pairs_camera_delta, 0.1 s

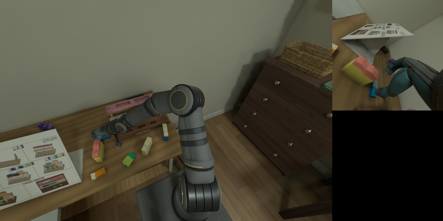R -332 139 718, -27 48 83, -96 -16 -22, 49, tips 12 9 105, 20 70 105, 5 70 105. Base. Camera 735, 0 -67 -74

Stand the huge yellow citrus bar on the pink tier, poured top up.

position x=-27 y=+26 z=-19 rotation rx=+4.0 ry=-8.0 rz=-2.9 grip=+1 thumb thumb_x=+0 thumb_y=+0 thumb_z=+0 index index_x=+0 index_y=+0 index_z=+0 middle middle_x=+0 middle_y=+0 middle_z=+0 | base forward=+0 left=+0 turn_left=+0.0
